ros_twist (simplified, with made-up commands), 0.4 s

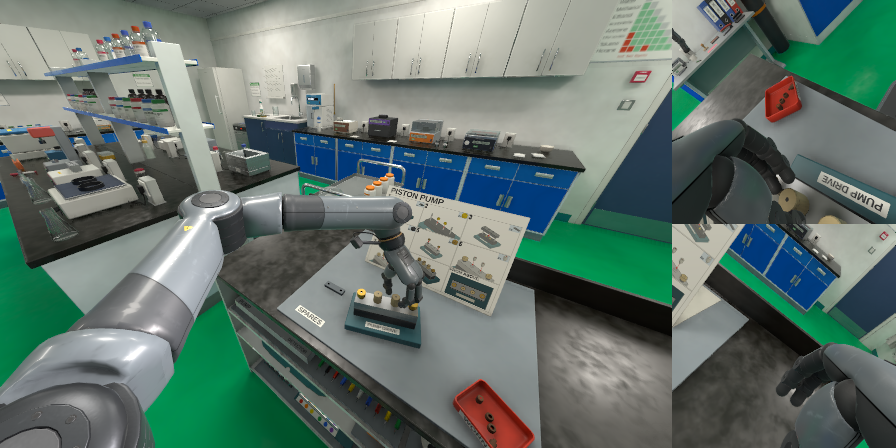R 489 -415 222, 0 1 -100, 97 -22 0, 56, tips 17 11 124, 27 83 125, 6 83 124, -16 83 121. L 562 52 123, 4 8 -100, 39 92 9, 26, tips 17 -25 123, 25 -68 124, 6 -68 125, -13 -40 66. Base. Camera 133 36 584, 78 34 -52, 40 -92 0

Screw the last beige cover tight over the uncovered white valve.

right_twist: {linear: {x: 0.000, y: 0.000, z: 0.000}, angular: {x: 0.00, y: 0.00, z: 0.00}}
right_gripper: {position: 0.056}
right_thumb: {thumb_x: 0.000, thumb_y: 0.000, thumb_z: 0.000}
right_index: {index_x: 0.000, index_y: 0.000, index_z: 0.000}
right_middle: {middle_x: 0.000, middle_y: 0.000, middle_z: 0.000}
right_ring: {ring_x: 0.000, ring_y: 0.000, ring_z: 0.000}
left_twist: {linear: {x: 0.003, y: -0.009, z: 0.004}, angular: {x: -0.01, y: 0.01, z: 1.75}}
left_gripper: {position: 0.026}
left_thumb: {thumb_x: 0.000, thumb_y: 0.000, thumb_z: 0.000}
left_index: {index_x: 0.000, index_y: 0.000, index_z: 0.000}
left_middle: {middle_x: 0.000, middle_y: 0.000, middle_z: 0.000}
left_ring: {ring_x: 0.000, ring_y: 0.000, ring_z: 0.000}
cmd_vel: {linear: {x: 0.000, y: 0.000}, angular: {z: 0.000}}
